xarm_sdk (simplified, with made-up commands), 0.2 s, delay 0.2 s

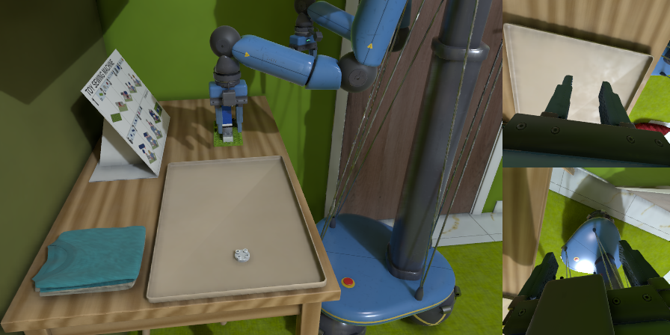R 326 -266 158, 0 1 -100, -63 -78 0, 94. L 464 251 141, 0 -1 -100, -94 -34 0, 41. Base. Camera 194 1153 574, 20 -84 -51, -98 -22 -2
right.set_servo_cartesian([326.4, -266.2, 157.8, -179.9, 0.3, -38.9])
right.set_gripper_position(850)
left.set_servo_cartesian([464.0, 250.5, 141.4, -180.0, -0.4, -70.2])
left.set_gripper_position(370)
base.move(0.0, 0.0, 0.0)

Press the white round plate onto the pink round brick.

right.set_servo_cartesian([326.4, -266.4, 157.6, -179.9, 0.3, -38.9])
left.set_servo_cartesian([433.9, 340.6, 122.9, -179.8, 0.4, -69.5])
base.move(-0.1, -0.1, 0.0)
